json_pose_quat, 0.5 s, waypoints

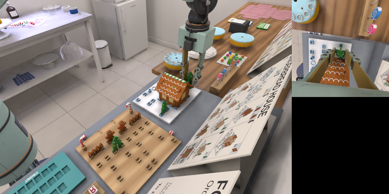R 801 -553 983, 0 0 -100, 1 -100 0, 41. Base. Camera 178 -880 1494, 52 53 -67, 67 -74 -6
{"arm": {"position": [0.801, -0.553, 0.983], "rotation": [0.001, -1.000, -0.006, 0.002], "gripper": 0.041}, "base": [0.000, 0.000, 0.000]}

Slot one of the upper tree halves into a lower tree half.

{"arm": {"position": [0.801, -0.554, 0.970], "gripper": 0.039}}
